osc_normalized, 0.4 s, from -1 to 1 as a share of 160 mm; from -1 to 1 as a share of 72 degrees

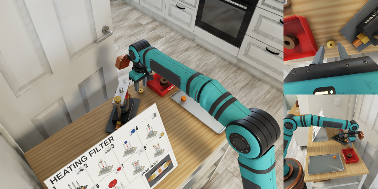R 872 153 45, -1 0 -100, -30 95 0, 42. Camera 154 507 893, 59 -30 -75, -45 -89 0

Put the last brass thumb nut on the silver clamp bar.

[-0.002, 0.003, -0.138, 0.000, 0.000, 0.000, 0.23]
